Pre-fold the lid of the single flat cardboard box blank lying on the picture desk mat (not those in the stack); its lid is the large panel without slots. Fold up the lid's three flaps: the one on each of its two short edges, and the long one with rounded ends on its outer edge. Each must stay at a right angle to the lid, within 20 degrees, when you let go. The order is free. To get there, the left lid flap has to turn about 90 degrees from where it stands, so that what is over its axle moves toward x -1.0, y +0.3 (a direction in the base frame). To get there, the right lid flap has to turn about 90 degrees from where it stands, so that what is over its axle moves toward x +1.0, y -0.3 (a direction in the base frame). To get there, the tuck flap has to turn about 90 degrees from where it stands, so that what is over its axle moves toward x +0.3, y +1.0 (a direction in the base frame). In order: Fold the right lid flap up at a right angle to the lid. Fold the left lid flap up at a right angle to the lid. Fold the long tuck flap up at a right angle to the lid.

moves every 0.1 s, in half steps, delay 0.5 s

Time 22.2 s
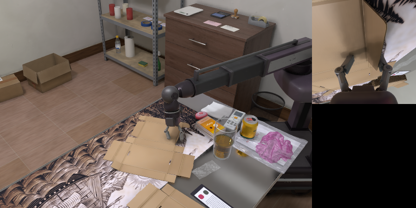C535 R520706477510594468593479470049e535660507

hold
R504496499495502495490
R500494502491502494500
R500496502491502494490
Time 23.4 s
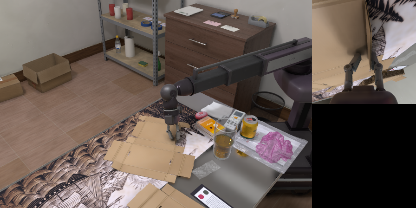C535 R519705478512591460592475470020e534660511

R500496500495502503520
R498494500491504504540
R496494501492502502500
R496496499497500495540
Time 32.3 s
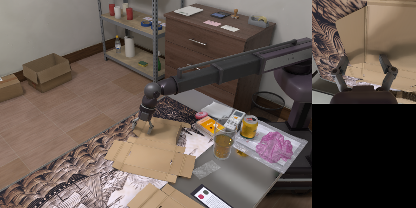C535 R483706489472594479595523478062e517660512

hold
R498504498503500504510
hold
R498502498501500504500
hold
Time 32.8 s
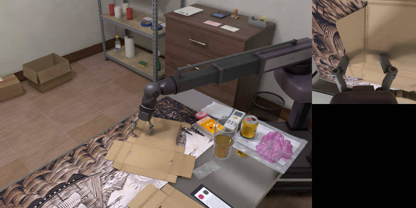C535 R483706489474594478595522478061e517660512

R498498500498500498500
R494502501491498486500
R490502500489498476500
R492504500495500477500
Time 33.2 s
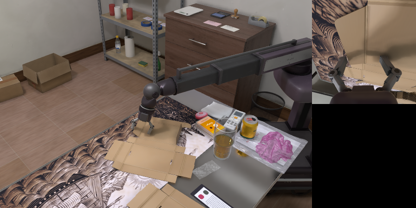C535 R482707489474594479595522478070e517661512

R498506500504500479500
R502506500508500482500
R500504500509500484500
hold
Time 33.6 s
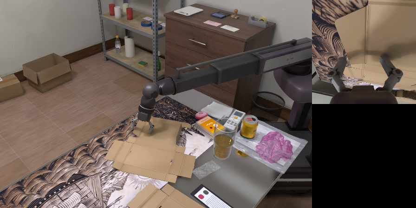C535 R482707489480595475596514478070e511661514

hold
hold
R506498499496500501488
R512498498495500503484
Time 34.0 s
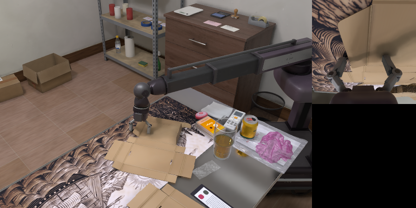C535 R481708489494597477597501478070e506660512

R510498500500500502500
R508502498506500501500
R504504497506500507500
R505504497501500514490
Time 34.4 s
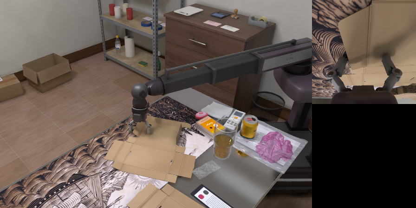C535 R482708489497597477597498478070e505660512

R508500498496500521500
R508498498495500526500
R508496498498500529500
R508496498499500527500
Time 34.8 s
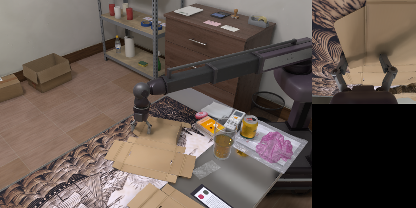C535 R483707489495598479597500477061e506660511

R506498499501500516490
hold
hold
hold
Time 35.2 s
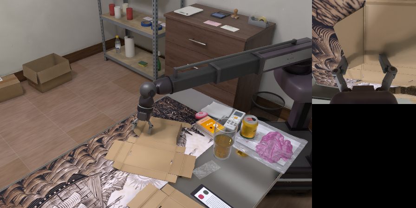C535 R483706489481595475597514478060e513660513

R492502500501500504496
R492502502501500504490
R496500501499498506500
R500498500496498509490
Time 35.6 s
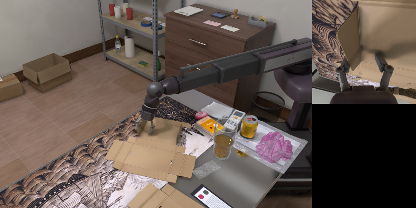C535 R485705489473593475595522478051e520661513

R500498500
R498498500498500509490
R495496503495498507480
R489494504491496508490
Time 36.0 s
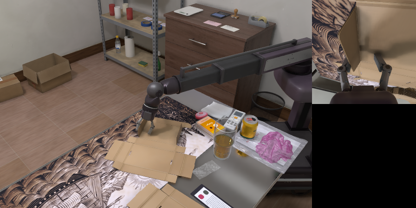C535 R486705489473593474595521478045e520661513

R483498506500500508490
R486500501510502508488
R490500500509502506500
R498502500500500500500
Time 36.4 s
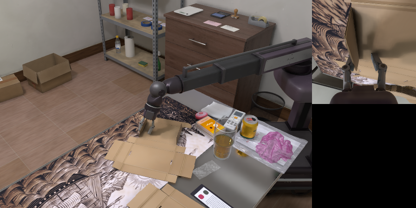C535 R488704489470591471594524478031e523661515

hold
hold
hold
hold
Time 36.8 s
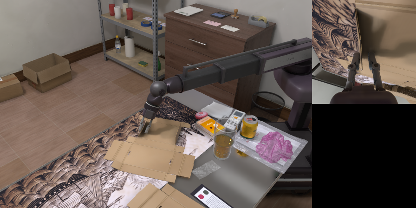C535 R485704489466590472593529478011e523661516

R500498498496498501519
R500496498492498502539
R500496498495498503500
R501496496
R501498496500500502500
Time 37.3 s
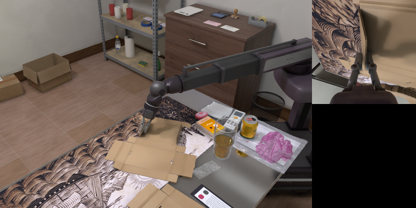C535 R485704490466589471593528478006e523661516

hold
hold
R500500498515504511523
R501498496529508523524
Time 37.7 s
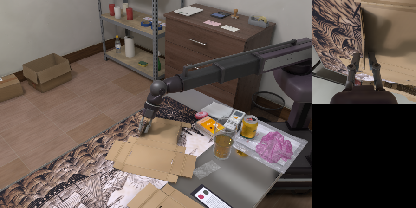C535 R485703489465588467593529478024e524661517

R507496492535512519500
R509498494533516513517
R511496496533516512500
R515492495531516510500
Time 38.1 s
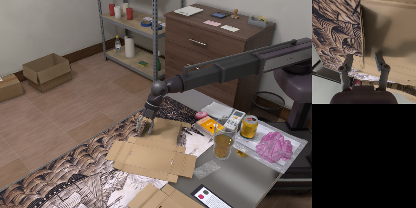C535 R486703489464588467593530478045e524661517

R532494489519510504500
R548500486504502497492
R539504492484492493500
R520506498467484490484
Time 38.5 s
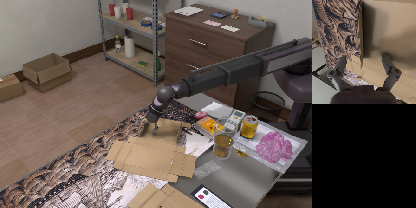C535 R487703487450587495585548480070e533661502

R510504500461482490500
R507502503461482488492
R502506502464488475500
R496508503470492465500
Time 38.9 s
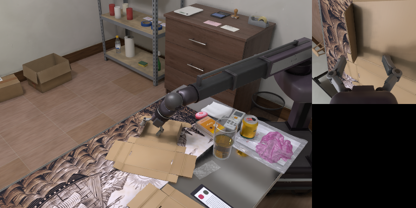C535 R494702485448585507583552481070e539661497

R494506501483496475500
hold
hold
R500504500506500499500
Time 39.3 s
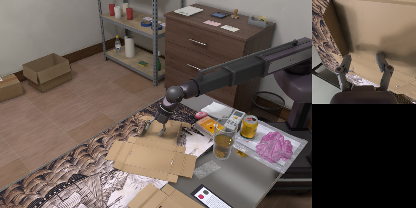C535 R497703485456587478589540479050e539661510

R500506500510502498500
R496506501510502498500
R492506500508502498506
R488506500506502501500
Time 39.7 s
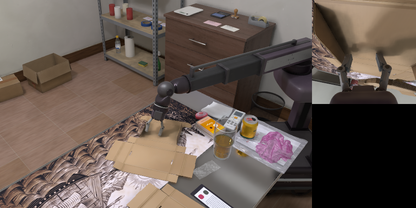C535 R497704486473589465595521478048e531661516

R486506501506502501512
R486506501510502500500
R488504500512502500508
R490502500
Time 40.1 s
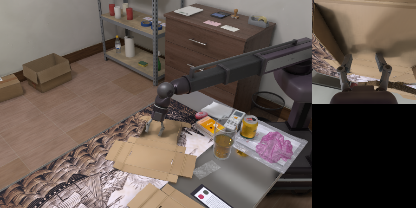C535 R497705485474592470596520478049e530660513

hold
R498500500
hold
hold
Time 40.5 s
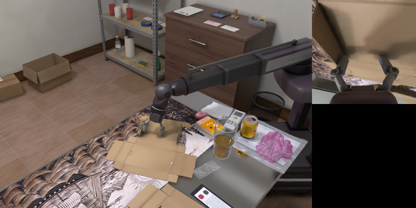C535 R495706485475594475595520478066e527661510

R508490498498492521500
R514480497498484537500
R516482499509486535500
R513490501524490528500
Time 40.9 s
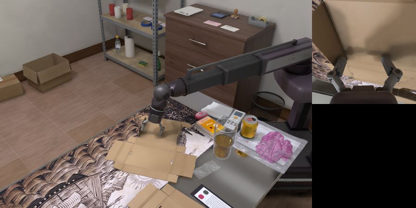C535 R494706485475594477595520478070e527660510

R510494500531490522500
R511492502530490518500
R511496506537490511500
R514500507544488503500
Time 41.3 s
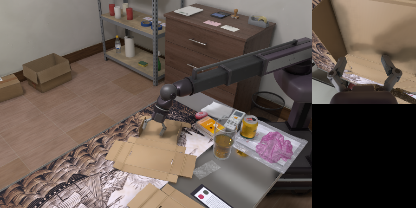C535 R496704485462589475592536485070e534660511

R512500508547488498500
R515498511546484496500
R519500521545460491500
R521504532541436481497
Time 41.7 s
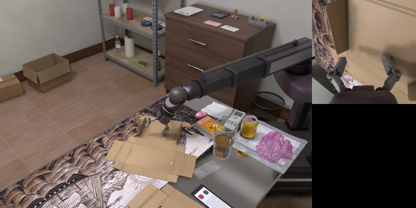C535 R498702486449586491586551502070e542660505

R521508541534426477500
R518512545530426475500
R516512550526424476500
R516512556522424479500
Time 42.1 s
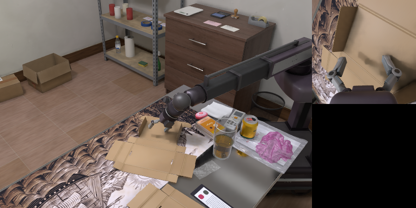C535 R501702488450585515584545530070e545661496

R512512557516432480500
R508512539506458478500
R502512520499482478500
R499510506496494480500
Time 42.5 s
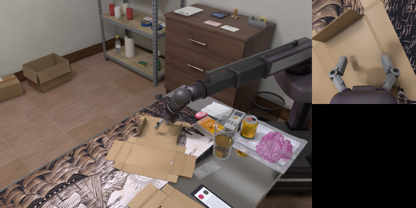C535 R506704499458590510552515584067e547660508

R500506500497498486500
R500502500499500494500
hold
hold
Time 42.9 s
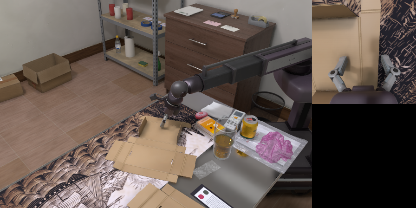C535 R508707507470595503522504597067e544661519

R499496494501502506488
R496494491502502512479
hold
R498500498502500500500
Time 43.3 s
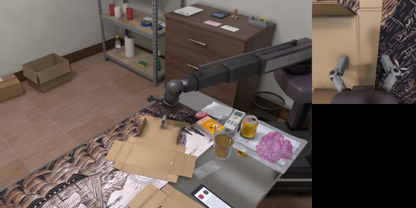C535 R508708508476597502522504598067e541661520

R497504496
R497506495504500497500
R496506493512500498500
R496504491518500496500
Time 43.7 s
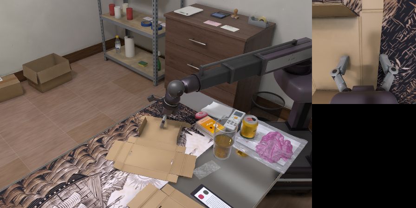C535 R508707507472596503522503597060e542660518

R496504491522500497500
R496502491522500497490
R496500491524500497500
R496498493522500496500
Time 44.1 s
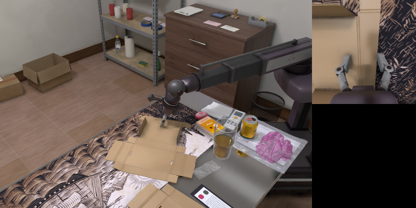C535 R508707507473596505522501598053e542660518

R496500493516500497500
hold
hold
R498506498500500500500
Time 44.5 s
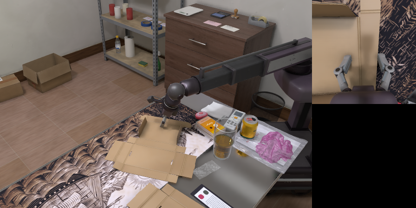C535 R508706507473594519522487597054e541661511

hold
hold
R495504497
R495504497505500497511
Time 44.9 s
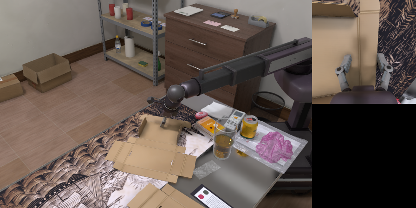C535 R508705506474593524522482596052e540660508

hold
hold
hold
R500498500502500500507
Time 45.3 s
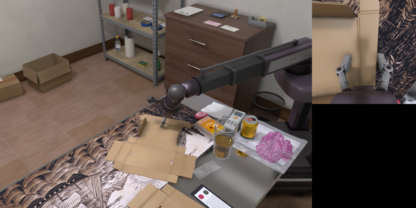C535 R508705507473594522522484596052e541660509

R498500502495500503500
R497500507483500508500
R499504506480500502500
R500506502481500496500
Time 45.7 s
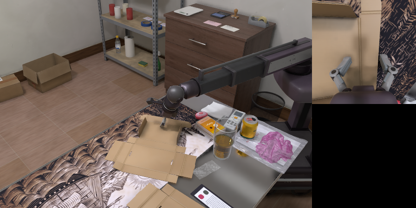C535 R507706506474594524522482596062e541661509

R500508500482500492500
R500506502483500489500
R498504500490500492500
hold
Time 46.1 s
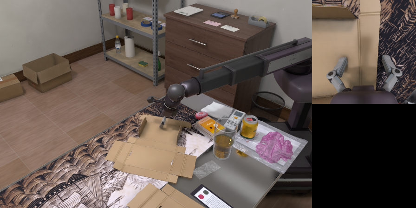C535 R507706507471594517522490597070e541660511

hold
hold
R503498493501500504486
R502496489499502506483
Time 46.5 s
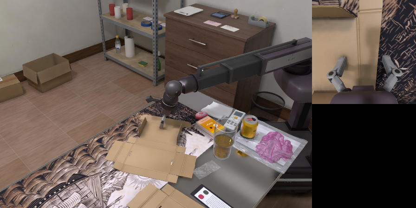C535 R507708507477597505522501598070e539660518

R502498491500502502500
R500502498501500496500
R499506496507500494500
R499504494516498497500
R498502492520498500500
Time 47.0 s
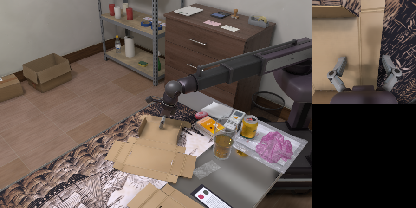C535 R507708506476597504522501597067e539660517

R498500492521498502490
R499498494521498502500
R499496494522498499500
R498498492522500496500
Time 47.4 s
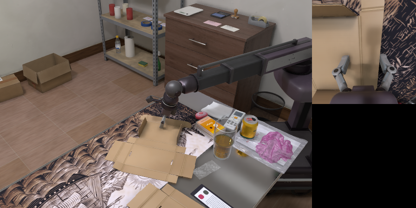C535 R507707506477597508523498597060e539660515

R498498492519500494500
R499500494513500495500
hold
R499504496504500499492
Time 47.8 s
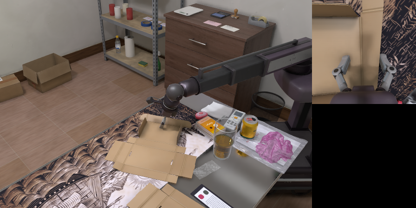C535 R507706505474595520522485596058e540660509

hold
hold
hold
hold
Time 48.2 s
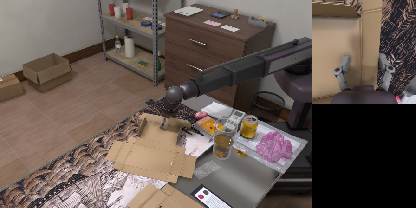C535 R507705505476593527522478595056e539660506

R498504498500500500500
hold
hold
hold
R495504497504500497511
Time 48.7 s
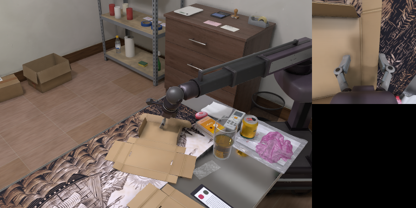C535 R507705505475593528522478595055e539660505

hold
hold
hold
R501498504498500500503
R502502510485500505500
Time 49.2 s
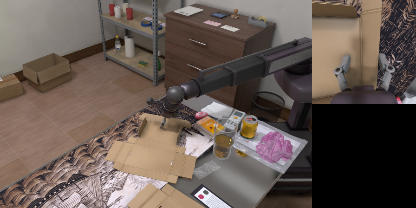C535 R507705505474593526522479595055e540660506

R503504514475500507500
R502506510476500501500
R500506502481500496500
R498506498482500493500
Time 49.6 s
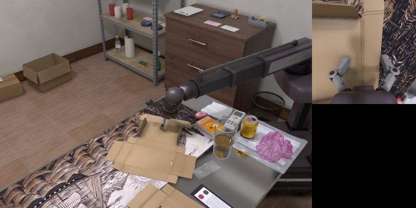C535 R507706505475593527522478595066e539661506

R500504500484500493500
R500502500
R500500500498500498500
hold
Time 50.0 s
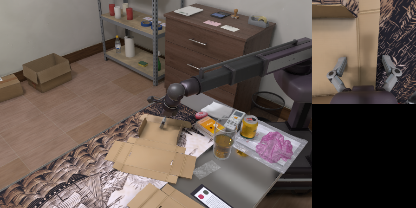C535 R507707507473595513523493597070e541660514

hold
R499498494500500502489
R498498488503500504485
R498500490502500500500
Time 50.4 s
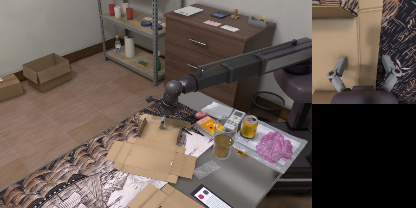C535 R507708507477597504523502597070e540660518

R499502496501500496500
R499504496507500496500
R499502494516500499490
R499500494525498501500
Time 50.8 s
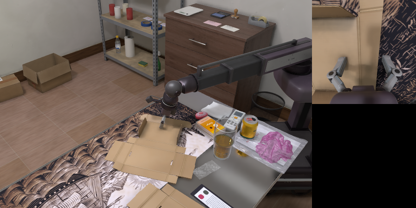C535 R507708506477597503523502597070e540660517

R498496492529498502490
R498496490529500502500
R498494490529500500490
R498498490
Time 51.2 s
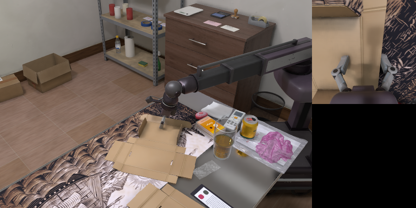C535 R507707505477597505523500597061e539660516

R499502494508500498500
R500502500504500497493
R500500502504500497495
hold
